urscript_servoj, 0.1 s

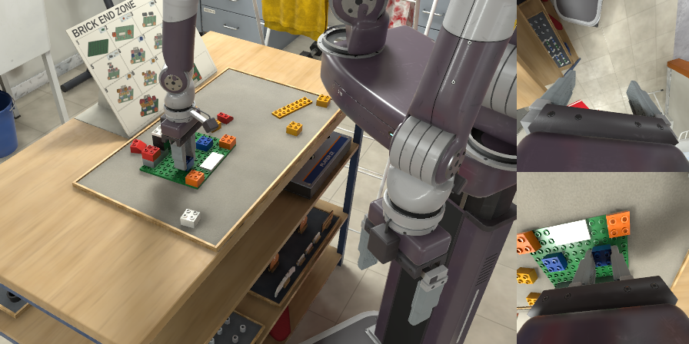R joints 34 51 38 84 -1 8 21, 349 -387 43, -1 0 -100, 82 57 0, 30. L joints 17 6 31 122 0 20 -17, 317 265 259, 0 0 -100, 0 100 0, 94. Torso joints 897. Base. Camera 713 592 832, -39 -68 -62, -87 49 1
servoj([0.5994, 0.8848, 0.6683, 1.4586, -0.0144, 0.1368, 0.3741]) # right
rq_move(173) # right
servoj([0.2911, 0.1059, 0.5480, 2.1321, 0.0003, 0.3562, -0.2914]) # left
rq_move(0) # left
set_torso([0.897])
set_base([0.000, 0.000, 0.0000])

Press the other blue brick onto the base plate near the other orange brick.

servoj([0.6014, 0.8989, 0.6652, 1.4454, -0.0137, 0.1386, 0.3711]) # right
rq_move(198) # right
set_base([0.000, 0.000, 0.0001])
